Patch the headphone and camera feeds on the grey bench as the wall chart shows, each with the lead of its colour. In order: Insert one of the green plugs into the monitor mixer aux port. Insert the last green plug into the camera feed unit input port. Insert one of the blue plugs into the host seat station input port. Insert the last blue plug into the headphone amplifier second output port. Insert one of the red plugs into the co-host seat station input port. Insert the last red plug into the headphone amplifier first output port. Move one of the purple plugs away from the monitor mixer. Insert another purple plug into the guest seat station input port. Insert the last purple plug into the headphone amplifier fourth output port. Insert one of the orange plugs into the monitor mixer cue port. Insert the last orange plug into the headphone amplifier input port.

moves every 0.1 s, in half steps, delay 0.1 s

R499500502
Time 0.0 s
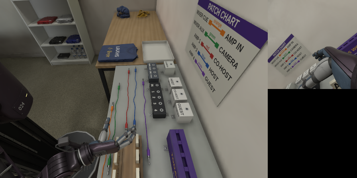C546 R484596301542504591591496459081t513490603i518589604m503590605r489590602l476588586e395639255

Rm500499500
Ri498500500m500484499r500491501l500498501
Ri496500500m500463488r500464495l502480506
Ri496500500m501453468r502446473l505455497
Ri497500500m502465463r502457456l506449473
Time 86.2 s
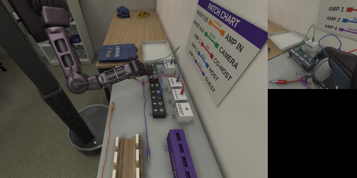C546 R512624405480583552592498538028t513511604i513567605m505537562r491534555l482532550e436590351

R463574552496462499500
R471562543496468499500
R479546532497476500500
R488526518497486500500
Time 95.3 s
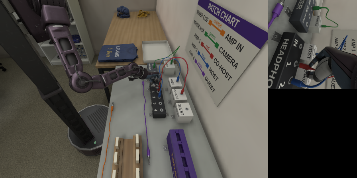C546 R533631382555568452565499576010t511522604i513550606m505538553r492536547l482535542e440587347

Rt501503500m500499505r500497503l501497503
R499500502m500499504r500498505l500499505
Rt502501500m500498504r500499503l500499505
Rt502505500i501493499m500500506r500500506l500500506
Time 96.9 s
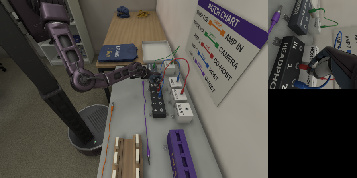C546 R533633382548578460565499576000t512531604i516545605m506537559r492534553l483532548e445583344

R502530494
R502530494t503517494m500500498r500500498l500500498
Rm500500498r500500498
hold
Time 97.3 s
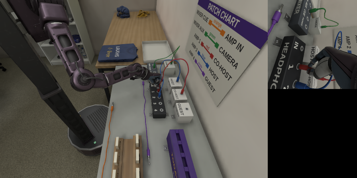C546 R533634382549578460565498576000t511530604i516544605m506537556r492534551l483533546e445583345

Ri501485494m500500498r499501498l500501499
hold
R501528493t504516495i501487495m500501498l500501499
R501520493t504513496i502490496r500501499l500501499
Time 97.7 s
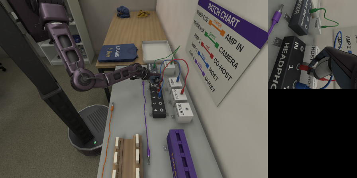C546 R533634382548578460565498576000t510529604i514543605m506537554r492534548l482533544e445584345

R501510493t504511497i502492497
R499502494t503510497i501493497r500501499
R498496496t503509498i501494498m500500501l500501500
R497494497t502508498r500501500
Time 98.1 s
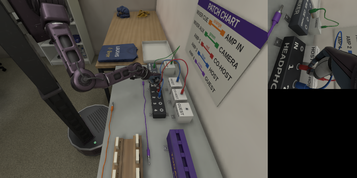C546 R533634382547579460565499576000t511530604i514545605m506538552r492535548l482534543e445583344

Rt502507498i501494498m500499502r500500501l500500501
Rt501506498m500499502
Rm500499502r500500502l500499502
Rm500500502
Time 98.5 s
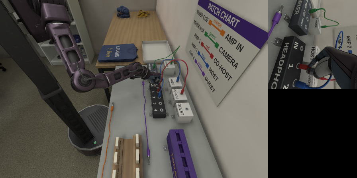C546 R533633382547579460565500576000t512530604i514546606m506537554r492535548l482535544e445583343

Rr500500501
Rt501505499
hold
Ri500494498r500500501
R495496503m500500501l501500501
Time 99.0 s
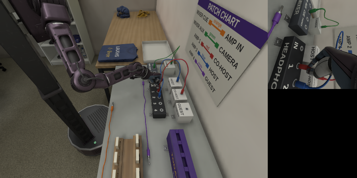C546 R533633382547579460565500576000t512530605i514546606m506537556r492535550l482534545e445583344

R480486515502502501500t501501499i500499499m500499502r500500502
R466478527507506503500t501495500i500507500m500499504r500500502l500500501
R461478533518512509500t500490500i499512500m500500505l500500501
R466482529528518513500r500500502l500500501
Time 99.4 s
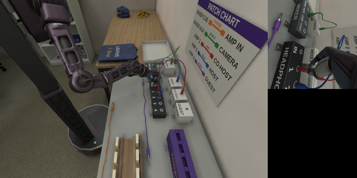C546 R528631385544581461567499574001t513529604i514548605m506536559r492535552l482534546e443583344

R474486523532520515500i499506500l500500501
R476490517532522515500r500500502l500500501
R477492515532522515500l500500501
R477496515533522513500l500500501
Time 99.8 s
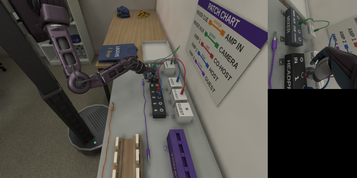C546 R522628390531592475578491562012t512522604i513556605m506537562r492535554l482534548e439586345

R477498515533522513500r500499501l500500501
R476502514532522515500
R477508512532520515500
R478512511532520515500r500499501l501499502
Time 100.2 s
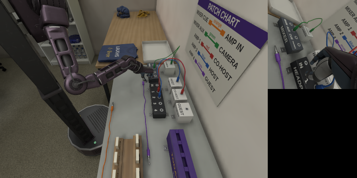C546 R517628393518598493587487547013t512522604i513556605m506537562r492534555l482534549e434588347

R479518507533522513500
R481520508534522515500l500499501
R484524507533522516500
R487524507532522515500
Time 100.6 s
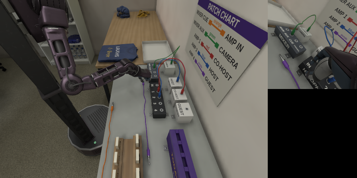C546 R513632395509599514594487531013t512522604i513556605m506537562r492533556l482533550e429591349

R488526508532522515500
R489526507533522513500
R492528509533522513500
R494528511530520514500
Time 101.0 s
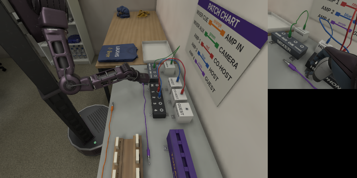C546 R511637397502594535599492513013t512522604i513556605m506537562r492533556l482533550e425593353

R498524512528518513500
R498522512524516512500
R499512507515510507500
hold
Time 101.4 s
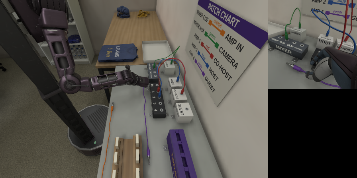C546 R510642399500585552600500500013t512522604i513556605m506537562r492533556l482533550e424595356

hold
R502506517
R503516531
R505526542500502500500
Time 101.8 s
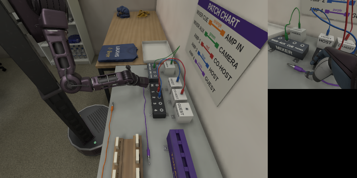C546 R511643401500585553600500500013t512522604i513556605m506537562r492533556l482533550e424595357

R505532542
R504536534498502499500
R502534520
R500528510
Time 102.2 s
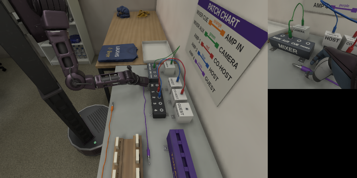C546 R512649408501585553600500499013t512522604i513556605m506537562r492533556l482533550e425598364

R499520504
R499510502
hold
hold
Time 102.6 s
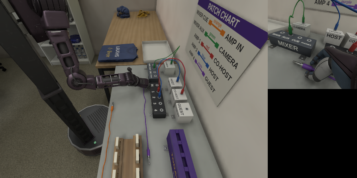C546 R512653409501585553600500498013t513522604i513556605m506537562r492533556l482533550e426599366

Rt500504500i500495500
hold
Ri500495500
Rt499504500i500495500
Rt499504500i500495500
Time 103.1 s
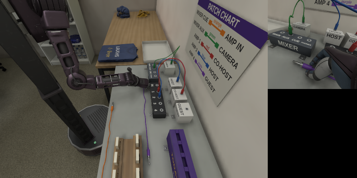C546 R512653408501585553600500498007t513525604i513552605m506537562r492533556l482533550e426599366

R497500503i501494500
R488492511t500503499i501495498
R475486521500498500500t501511496i502488495m500500499r500500498l501500498
R457482540500494500500t502515495i503485494m500500497e469502501
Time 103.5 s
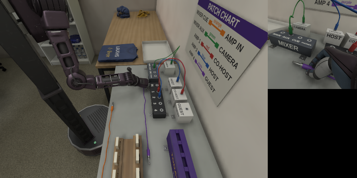C546 R511652409501585552600500499005t513526605i513549606m506537562r492533556l482533550e425599366

R445482556500490500500t501510497i501492497r500500497e473498489
R438486568500486500500m500500497l501500498e479494481
R434492573500486500500t501511496i501490496m500500497r500500497e483494486
R434498573502486501500t502513496i502487495l500500498e485496493
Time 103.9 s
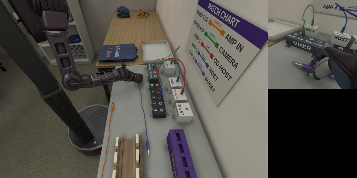C546 R501649419498585552600500505003t513527604i513549605m506537559r492533553l483533548e420599365

R433500574503484500500t502515495i503485494m500500497r500500498l500500498e487500497
R434502573500484500500t502517494i503483493r500500498l500500498e495500496
R435504571500486500500t502519493i503482492m500500498r500500498e497500503
R439508566500486500500t502516494i502484493m500500498r500500498l500501498e501502506
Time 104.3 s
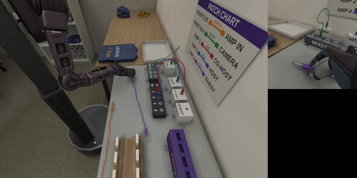C546 R487649433493585552599500515003t513528604i514548605m506537556r492533550l483533545e417599365

R448512558500488500500t502514495i501486494m500500498e504502508
R463516542500492500500t503508498i500492497r499501499e507502508
R477516528m500501499l500501499e504502508
R489512514i501492497r500501499e502502504
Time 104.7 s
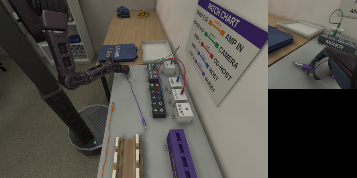C546 R477651445489585551597499522003t513528604i513549605m506537553r492533549l482534544e417599366

Rr500501499e502502501
hold
hold
hold
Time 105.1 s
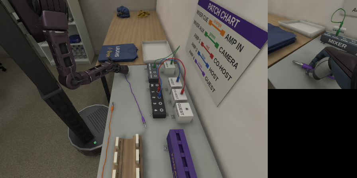C546 R475653446489585551597499523004t514527604i513549605m506538553r492534548l482535543e417599367

Rt500505499i500496499
R500498500t499500500i500500501
R502484491493500499500t500498500i500502500
R506468477487500497500t500496500i500504500
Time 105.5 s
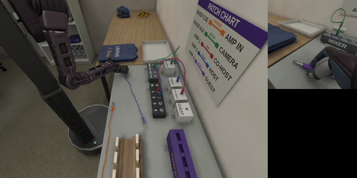C546 R475653446489585551597499523005t514527605i513550606m506538553r492535547l482535543e417599367

R515458453477500494500t500489500i499511499m500500502r500500502l500500501
R522458428469500493500t500486500i500516500m500499506r500498503l501498502
R526462410463500491500i500513500m500499504r500499505l500499504
R529468403462498490500t499494500i500507500m499499506r500500503l500499503
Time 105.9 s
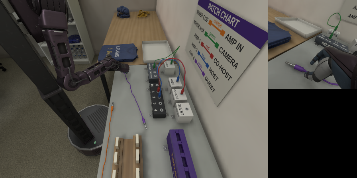C546 R478645437491592539597500523019t513517605i513560605m506538555r492534549l482534544e418598362

R530472399461498492500r500500502
R530476399461500492500m500500504r500500502l500500501
R530480399461500492500m500500502l500500501
R530482399461500492500r500500502l500500501
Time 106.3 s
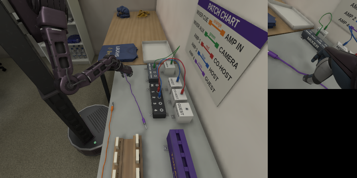C546 R484640415497599513597500523028t513511605i513567605m505537561r492533553l482533547e421592351

R530484399461500492500l500500501
R530486399461500492500r500500501l500500501
R530488399462500490500r500501501l500500501e518462455
R531490397462500490500l500500501
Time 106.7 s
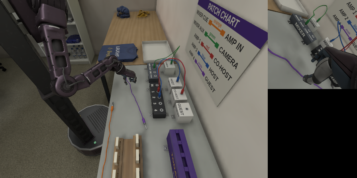C546 R491637393503599486597500524028t513511605i513567605m505537562r492533554l482533548e424586341

R531492397461500492500l501500502
R531494397459500490500
R530498399461500492500
R530504399462500490500e509472476
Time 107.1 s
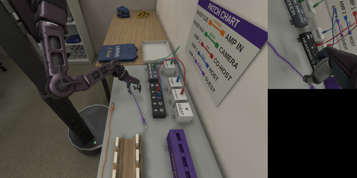C546 R498635371510591461597500524028t513511605i513567605m505537562r492534555l482533550e427578333

R529510400462500490500
R527518406463500491500
R519526431471500495500
R513530459478500495500
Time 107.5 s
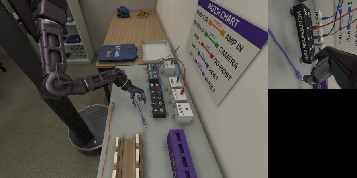C546 R504636350515578439597500524028t513511605i513567605m505537562r492534555l482533550e428574330

R505520484
R501508496
hold
hold
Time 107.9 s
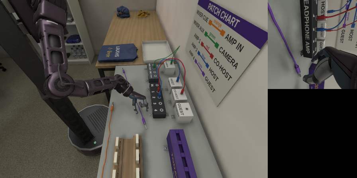C546 R505640344517571432597500524028t513511605i513567605m505537562r492534555l482533550e428576331

hold
R504510495t500505500i500495500
R506524487498502499500
R506536479t500505500i500495500
R506542479t500505500i500495500
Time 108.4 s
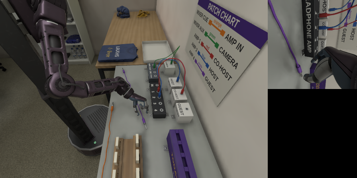C546 R506643342516571431597500523023t513515605i513563605m505537562r492534555l482533550e429577332

R504540485t500505500i500495500
R502536494t500505500i500494500
R501526498t500505500i500494500
R500518500500502500500t500505500i500494500
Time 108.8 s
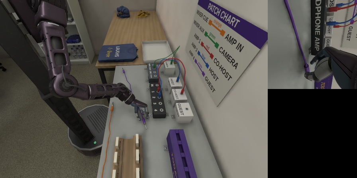C546 R507651339516571431597500523014t513520605i513557606m505537562r492534555l482533550e429580336

Rt500505500i500494500
Rt500505500i501494500
R500500503t500505500i501494500
Rt500506500i501494500
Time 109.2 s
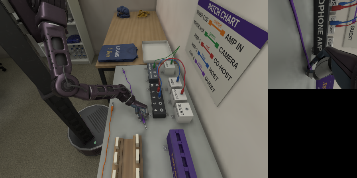C546 R507653339516571431598500522005t513526605i513551606m505537562r492534555l482533550e429582337

Rt500506498i500494498l500500499
R499490502t501514495i502487494m500500498r500500498l500500498e505490491
R502474501503500500500t503521491i504480490m500500497
R507454501508506499500t502515494i503486494r500500497l500500498
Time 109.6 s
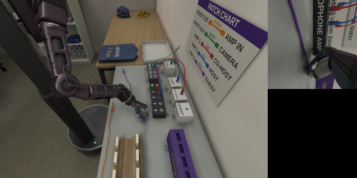C546 R507652339516571431598500522003t513527605i513549605m505537561r492534554l482533549e430581337

R512442502517514495500t501509497i501491497m500500497l501500498
R517434501526522493500r500500498
R520436501529524493500i501491497m500500497r500500498l500500498
R523438500530524491500r500500498l500500498
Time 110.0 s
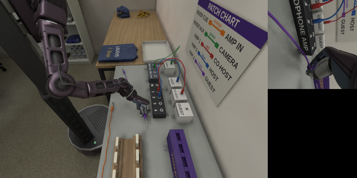C546 R510640339511579440599494511003t513527604i513549605m505537558r492534552l483533547e430576332

R524440502529522490500e506482487
R527442501530522488500m500500498r500500498l500500498e509484489
R532444502530522488500
R534448502530522488500
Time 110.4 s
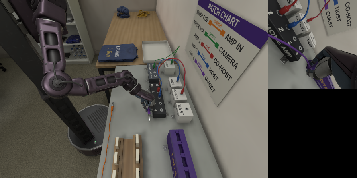C546 R515629339509590457599487493004t513527604i513549605m505537555r492534549l482533545e430573329

R536450500530522488500m500500498r499501498l500501499
R538452500531522487500
R538456500531522487500
R540460501531520487500
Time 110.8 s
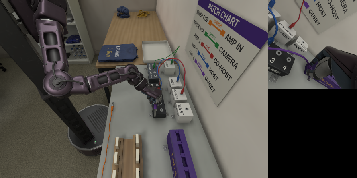C546 R522620340512596475595482475004t513527604i513549605m505537553r491535548l482534543e432572329

R542464503530520485500
R544468502530520485500
R547472502531520484500
R547474502531518484500e527506514
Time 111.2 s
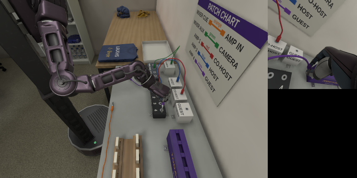C546 R531613340519598495588481458004t513527604i513549605m505537553r491535547l482534543e436574332

R547480502533518485500
R549484503533518485500
R549490503531516484500
R549494503531516484500
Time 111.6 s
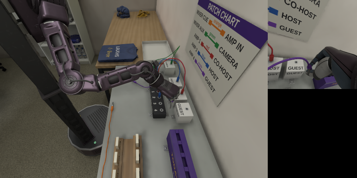C546 R542609341530595514580483443004t513527604i513549605m505537553r491535547l482534543e442576335

R549498503534516483500
R549504503534516483500
R546512503533516485500t502511497i501490496m500501499r500501499l500501499
R543520504533516485500
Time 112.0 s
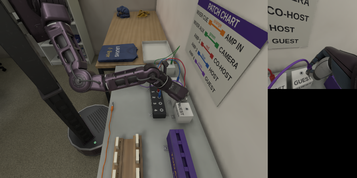C546 R552609342542585531572489431004t512527604i513549605m505537553r491535547l482534543e448579341

R539526503534514483500t503513496i502488496
R530532501527512486500t503515495i503487495r500501500
R517536501519508489500t503517494i503485494
R509530502509506495500t502515495i502487495
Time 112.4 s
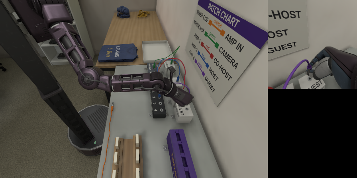C546 R560614342553573543565498424004t513527604i515548605m505538552r491536547l482535542e453582348

R502516501504502498500t502510497i500492497
hold
hold
hold
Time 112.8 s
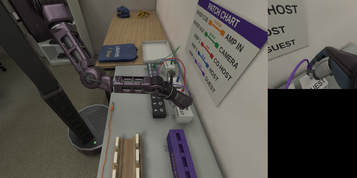C546 R561618342555571545564500423004t513527604i514549605m505538552r491536547l482535542e455582350

hold
R504502501500500503500
R511508499
R512512497499500504500
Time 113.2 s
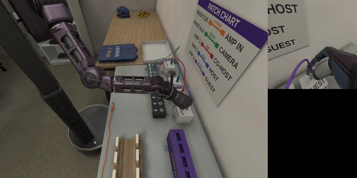C546 R561618342554571545564500423004t513527604i514549605m505538552r491536547l482535542e455582350

R508514499499500504500
R503514500
R502516501500500503500
R499514502
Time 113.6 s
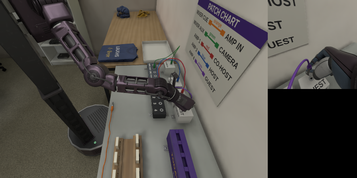C546 R563621341552572545564502423004t513527604i514549605m505538552r491536547l482535542e459580351

R499512502
hold
hold
hold
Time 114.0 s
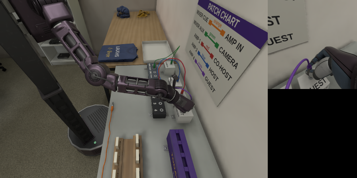C546 R563624341552573545564502423004t513527604i514549605m505538552r491536547l482535542e460580351

hold
hold
R497498503
hold
